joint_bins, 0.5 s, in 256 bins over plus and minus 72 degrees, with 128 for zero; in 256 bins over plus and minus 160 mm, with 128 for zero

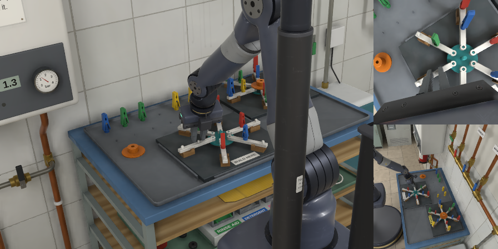R joints -5 22 109 -15 28 -149, 483 10 61, 37 -9 -92, -24 -97 0, 16. Torso joints 491. Base. Camera -599 648 772, 77 -43 -47, -51 -86 -6

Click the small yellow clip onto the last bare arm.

139 131 98 145 163 135 58 128 128 128 128
